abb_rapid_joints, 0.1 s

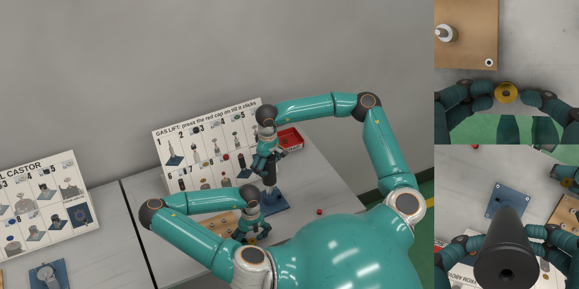R joints 139 45 -89 92 -65 87 139, 484 -8 177, -1 -1 -100, -43 90 0, 42, tips 0 -31 130, 12 28 131, -12 28 131. L joints 109 63 -83 136 -94 79 7, 351 119 2, 0 0 -100, 0 -100 0, 32, tips 0 25 130, 12 -24 131, -12 -24 131. Torso joints 375. Base. Camera -588 490 1404, 70 -21 -68, -36 -93 -8
T_ROB_R: MoveAbsJ [138.9,45.2,-88.7,91.7,-64.9,86.7,138.7], vmax, fine, tool0;
T_ROB_R: g_MoveTo 41.5;
T_ROB_R: Set_thumb [0.0,-30.8,130.1];
T_ROB_R: Set_index [11.5,28.0,130.6];
T_ROB_R: Set_middle [-11.5,27.6,130.6];
T_ROB_L: MoveAbsJ [108.7,63.1,-83.4,135.6,-94.4,79.3,7.1], vmax, fine, tool0;
T_ROB_L: g_MoveTo 32.2;
T_ROB_L: Set_thumb [0.0,25.4,129.7];
T_ROB_L: Set_index [11.5,-24.0,131.1];
T_ROB_L: Set_middle [-11.5,-23.8,131.1];
Set_torso [375.1];
Set_base [0.0,0.0,0.0];

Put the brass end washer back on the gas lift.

T_ROB_R: MoveAbsJ [137.3,45.2,-89.5,93.3,-66.5,84.7,139.5], vmax, fine, tool0;
T_ROB_R: g_MoveTo 26.8;
T_ROB_R: Set_thumb [0.0,-17.2,124.0];
T_ROB_R: Set_index [11.5,15.9,126.4];
T_ROB_R: Set_middle [-11.5,15.7,125.8];
T_ROB_L: MoveAbsJ [108.8,63.1,-83.4,135.7,-94.4,79.4,7.1], vmax, fine, tool0;
T_ROB_L: g_MoveTo 32.0;
T_ROB_L: Set_index [11.5,-24.1,131.0];
T_ROB_L: Set_middle [-11.5,-24.2,131.0];
